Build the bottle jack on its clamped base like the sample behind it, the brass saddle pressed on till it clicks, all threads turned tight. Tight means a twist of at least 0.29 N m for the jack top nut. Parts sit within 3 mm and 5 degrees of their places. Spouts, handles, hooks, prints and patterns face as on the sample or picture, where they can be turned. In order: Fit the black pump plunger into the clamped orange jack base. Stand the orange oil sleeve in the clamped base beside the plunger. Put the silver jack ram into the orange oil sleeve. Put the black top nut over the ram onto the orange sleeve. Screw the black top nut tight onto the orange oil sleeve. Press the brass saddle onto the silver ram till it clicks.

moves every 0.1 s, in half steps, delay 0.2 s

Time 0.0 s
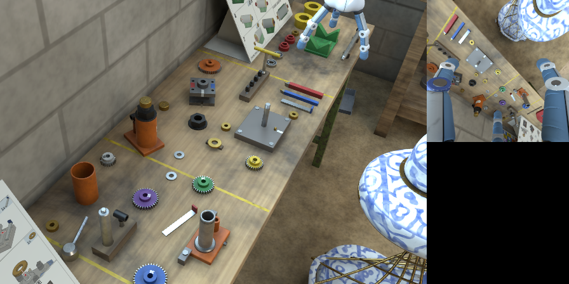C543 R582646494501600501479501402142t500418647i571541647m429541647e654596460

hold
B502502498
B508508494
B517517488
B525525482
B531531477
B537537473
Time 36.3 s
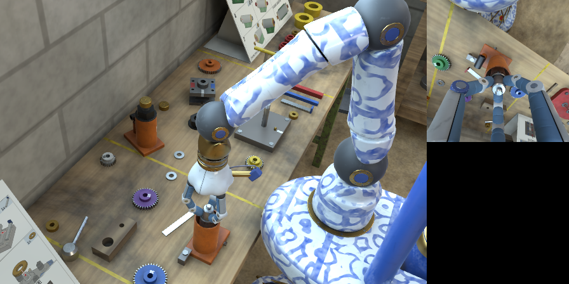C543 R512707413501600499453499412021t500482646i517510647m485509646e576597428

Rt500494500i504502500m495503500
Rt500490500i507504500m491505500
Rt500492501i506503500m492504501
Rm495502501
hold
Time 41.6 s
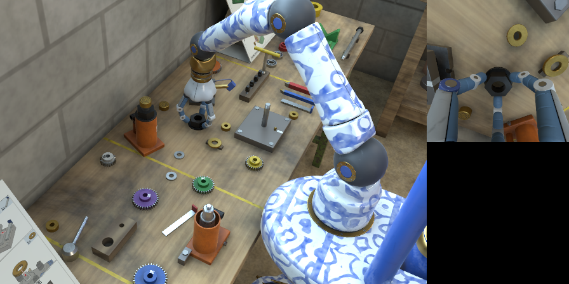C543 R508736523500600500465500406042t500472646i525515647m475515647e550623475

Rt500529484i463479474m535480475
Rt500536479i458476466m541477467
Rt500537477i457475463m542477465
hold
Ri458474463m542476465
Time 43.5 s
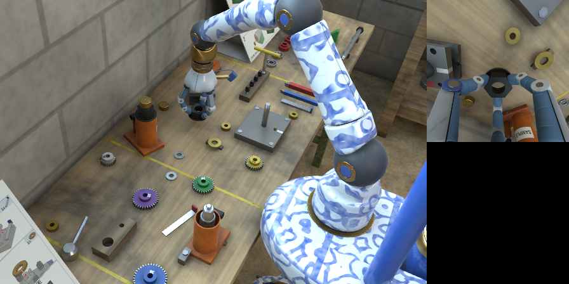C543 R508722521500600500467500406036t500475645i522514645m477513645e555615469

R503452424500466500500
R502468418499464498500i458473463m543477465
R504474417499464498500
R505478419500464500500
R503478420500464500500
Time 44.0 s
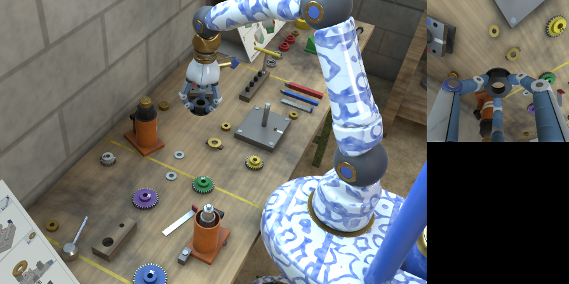C543 R509708502500600501495501400036t500475645i523514645m478513645e564605455

R503478420499464498500
R503478420499464498500
R505476419497464499500
R505476419497464499500
R503478420500464500500
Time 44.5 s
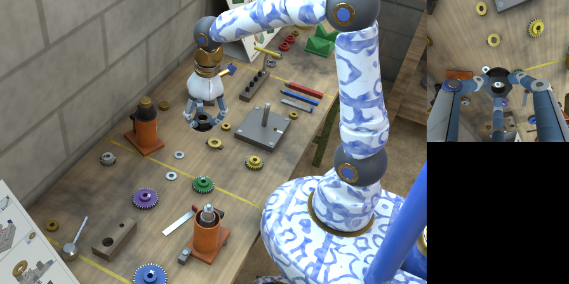C543 R509702480500600501530501405036t500475645i523513645m478513645e572599443

R503478420500466500500
R503478420499466498500
R503476420499464498500
R503478420497464499500m541476466
R503476420498464501500
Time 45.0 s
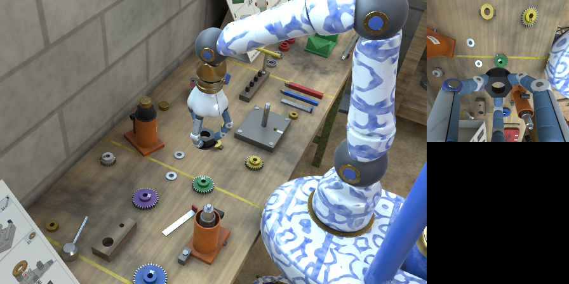C543 R510696458500600502560501420036t500475645i523513645m478513645e580597434

R504476421500464500500
R505478421499464498500
R505478419497464499500
R503478420498466501500
R504478421500466500500
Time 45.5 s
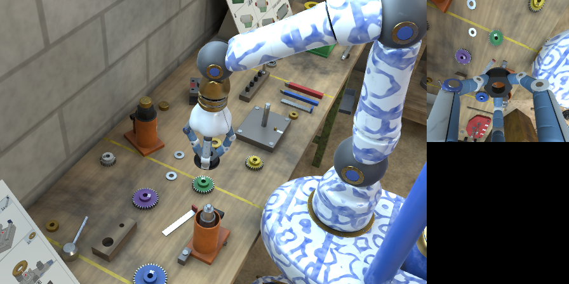C543 R511690436500600502584501446036t500474645i523513645m478513645e586596427

R503480426499466498500
R502494437497472499500
R501512453497480499500
R501528473500488500500
R500536491500496500500
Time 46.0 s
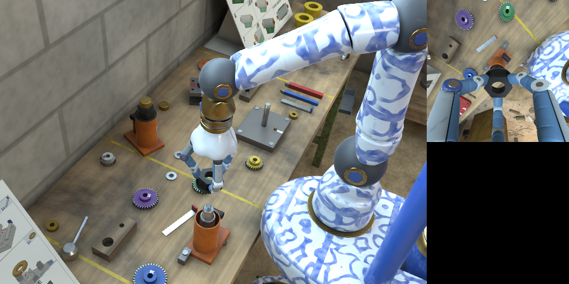C543 R512687415500600501597500474036t500474645i523513645m478513645e587596425

R499530498
R500518500
hold
R500500500
hold
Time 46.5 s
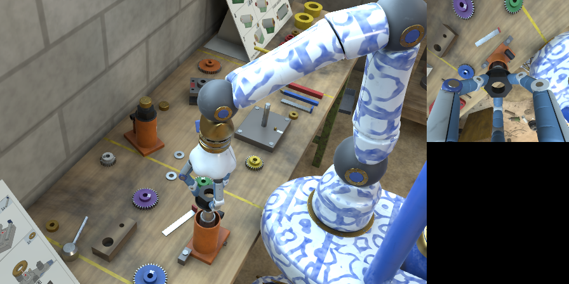C543 R512694414500600501597500476036t500474645i523513645m478513645e583596426

hold
hold
R502504499500496500500
R502512499500492500500
R502522499500488500500
R500528500500486500500
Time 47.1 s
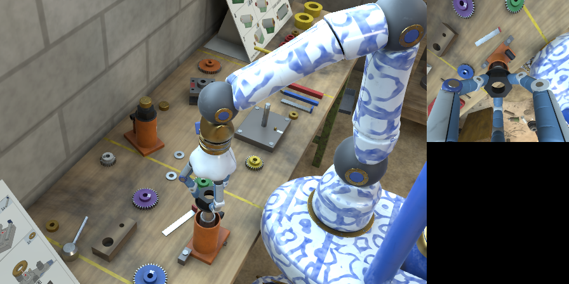C543 R512696413500600501598500480036t500474645i523513645m478513645e583596427

R500526500500488500500
R500520500
R502516499500498500500
R500518500
R500520500
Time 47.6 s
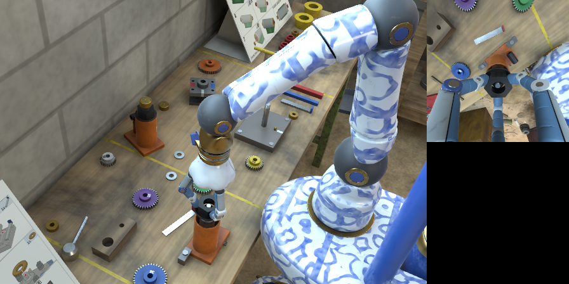C543 R512703413500600501599500487036t500474645i523513645m478513645e579597428

R500520500
R500516500m541475466
R500512500
hold
hold
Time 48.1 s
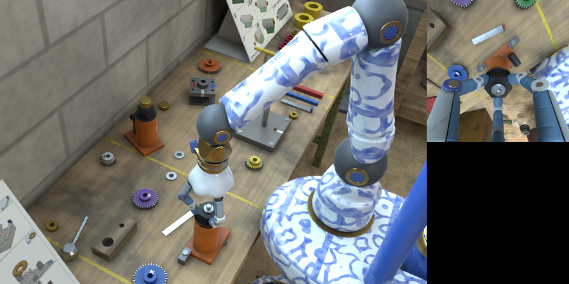C543 R512707413500600501599500487036t500475645i523513645m478513645e575597429

R501504502500522500500
R501504502500550500500
R501504502500576500500
R501504502500596500500
R501504502503606501500
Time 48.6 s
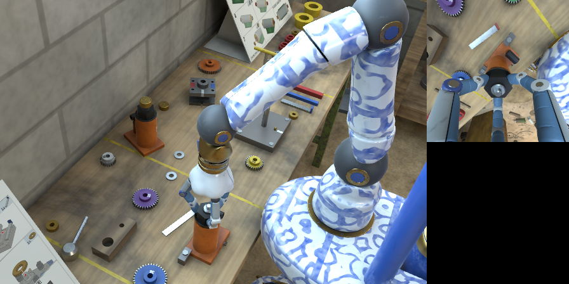C543 R512707413500600501590500455036t500475645i523513645m478513645e575597429

R500504500503608501500
R501504502500610500500
R501502502498608501500
R500502500501608502500
R500504500501608502500
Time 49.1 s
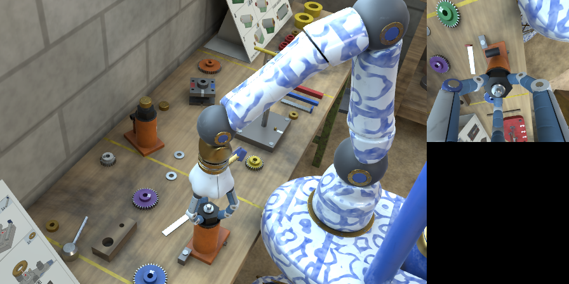C543 R512707413500600502510502400036t500475645i523513645m478513645e576597428

R500502500500608500500
R500502500500608500500
R500502500500610500500
R500502500501608502500
R500502500501608502500
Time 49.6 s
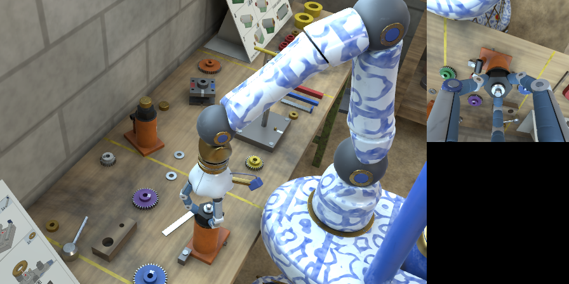C543 R512707413500600502420501440036t500474645i523513645m478513645e576597428

R500502500500608500500
R500502500500608500500
R500502500501608502500
R500502500501608502500
R498502501500608500500
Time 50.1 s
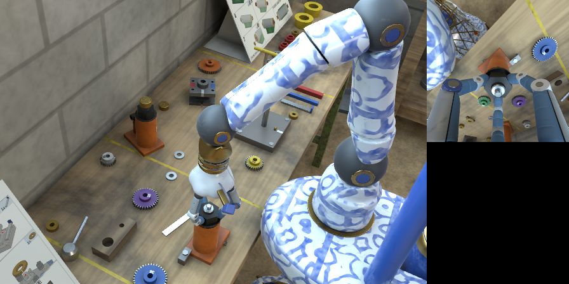C543 R512707413500600502411499545036t500474645i523513645m478513645e576597427

R498502501500608500500
R498502501500608500500
R498502501501608502500
R498502501503608501500
R498502501500608500500
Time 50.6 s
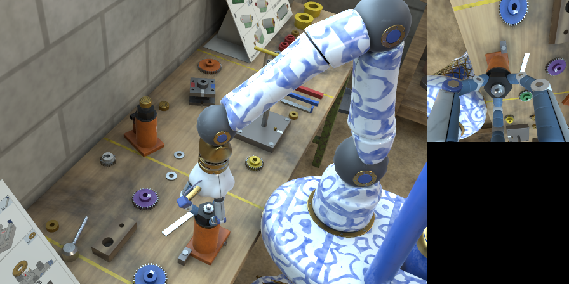C543 R512708413500600501482499598036t500474645i523513645m478513645e576597427

R498500501500608500500
R498500501501608502500
R498502501501604502500t500528485i465479475m533479478
R499502503500586500500t500510496i486492494m513492495
R499502503500562500500t500499500i500500501m500500501
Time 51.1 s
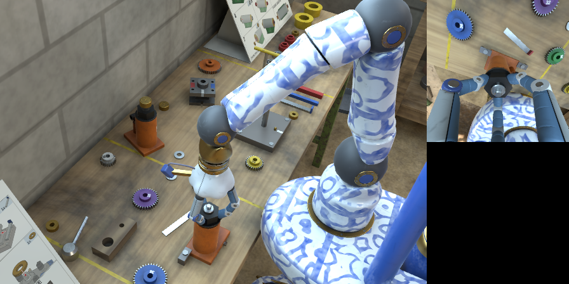C543 R512708413500600502573499568036t500474645i523513645m478513645e576597426

R498502501500534500500t500499500i501500500m500501500
Rt500499500i501500500m500501500
Rt500499499i501501499m499500499
Rt500495500i505503500m496502499
Rt500493501i507504500m494503500
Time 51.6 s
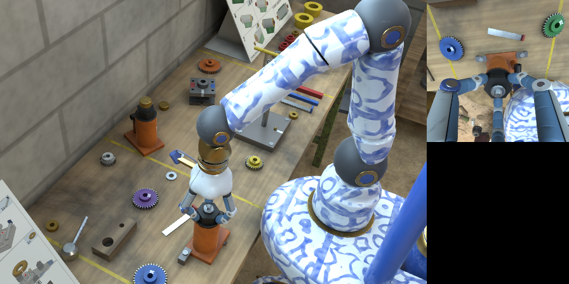C543 R512708413501600501590499544042t500471645i525514646m475515646e576597426

Ri505503501
R500500500500488500500t500497501
R500500500500466500500t500499501m499501501
R500498500500440500500
R500498500500416500500
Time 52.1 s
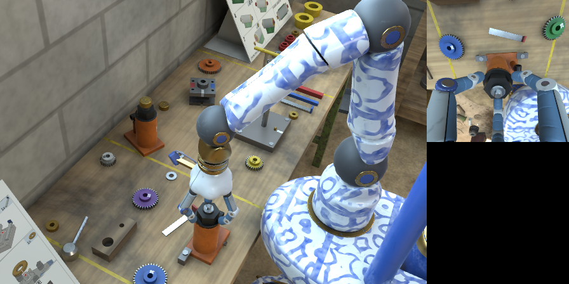C543 R512708413500600502580499559056t500464646i531518646m469518646e575597426

R500498500500400500500
R501500502499396498500
R502500499499394498500
R500498500499394498500
R500498500500394500500
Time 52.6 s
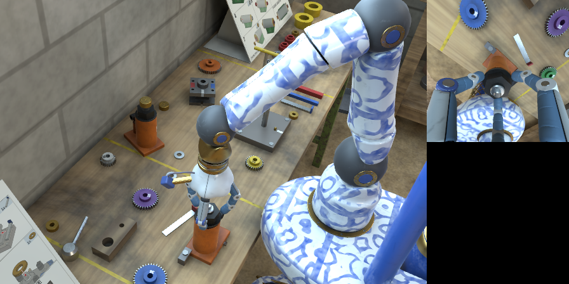C543 R512708413501600502508498600056t500464647i531518646m469518647e576597427

R500500500500396500500
R501500502499396498500
R500498500499394498500
R500498500500394500500
R500498500500394500500
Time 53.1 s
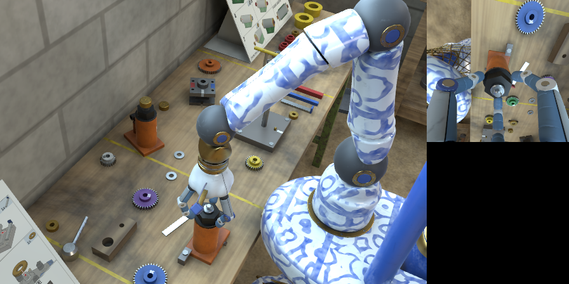C543 R512707413501600502420500560056t500464647i531518646m469518647e576597427

R500500500499396498500
R500500500501394497500
R500498500500394500500
R500498500500396500500
R501500502499396498500
